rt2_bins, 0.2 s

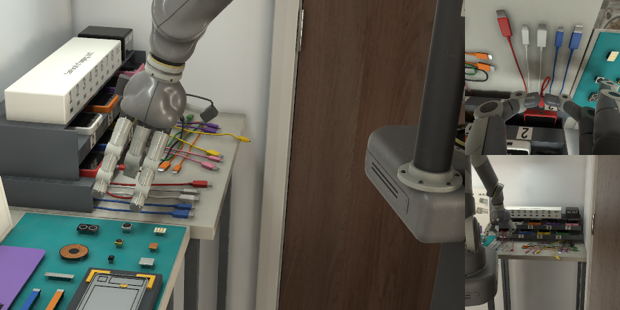R 189 564 907, 10 26 -96, -96 27 -3, 4, tips 0 -16 159, 30 111 168, 0 12 160, -30 116 163. Base. Camera -944 607 1415, 90 -17 -39, -17 -99 4

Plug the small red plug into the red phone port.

0 128 128 128 128 128 128 255 128 128 128 128 131 126 128 128 128 128 132 124 128 128 128
